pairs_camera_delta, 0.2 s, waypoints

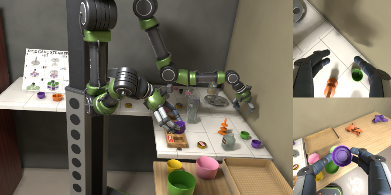R 105 93 940, 65 76 2, -38 35 -85, 41, tips 0 -30 145, 12 28 146, -12 28 146. L 568 71 1595, 24 70 67, 69 37 -63, 59, tips 0 39 145, 12 -38 147, -12 -37 146. Base. Camera 1708, 8 -91 -41

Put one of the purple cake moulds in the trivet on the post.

R: position x=+0 y=+0 z=+0 rotation rx=+0.0 ry=+0.0 rz=+0.0 grip=-15 thumb thumb_x=+0 thumb_y=+9 thumb_z=-2 index index_x=+0 index_y=-8 index_z=-2 middle middle_x=+0 middle_y=-8 middle_z=-2 | L: position x=+14 y=+41 z=-81 rotation rx=+0.6 ry=+12.1 rz=+2.6 grip=+1 thumb thumb_x=+0 thumb_y=+0 thumb_z=+0 index index_x=+0 index_y=+0 index_z=+0 middle middle_x=+0 middle_y=+0 middle_z=+0 | base forward=+0 left=+0 turn_left=+0.0
